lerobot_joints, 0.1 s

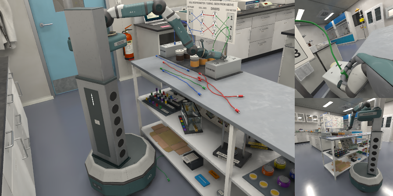R joints 53 77 73 -38 72, 554 -585 909, 86 -18 -47, -21 -98 1, 0, tips 18 36 105, 18 58 107, 6 45 63. Torso joints 762. Base. Camera -1040 -1136 1437, 71 55 -44, 58 -81 -8
{"j1.pos": 52.5, "j2.pos": 77.3, "j3.pos": 73.0, "j4.pos": -38.3, "j5.pos": 71.7, "grip.pos": 0, "thumb_x.pos": 18.0, "thumb_y.pos": 36.3, "thumb_z.pos": 105.0, "index_x.pos": 18.4, "index_y.pos": 58.2, "index_z.pos": 107.3, "middle_x.pos": 6.2, "middle_y.pos": 45.2, "middle_z.pos": 63.1, "t1.pos": 762.5, "forward.pos": 0.0, "left.pos": 0.0, "turn_left.pos": 0.0}

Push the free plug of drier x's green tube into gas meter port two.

{"j1.pos": 52.7, "j2.pos": 76.3, "j3.pos": 73.0, "j4.pos": -33.6, "j5.pos": 66.8, "grip.pos": 0, "thumb_x.pos": 19.8, "thumb_y.pos": 50.7, "thumb_z.pos": 97.2, "index_x.pos": 20.9, "index_y.pos": 44.2, "index_z.pos": 98.0, "middle_x.pos": 6.2, "middle_y.pos": 45.2, "middle_z.pos": 63.0, "t1.pos": 762.3, "forward.pos": 0.0, "left.pos": 0.0, "turn_left.pos": 0.0}
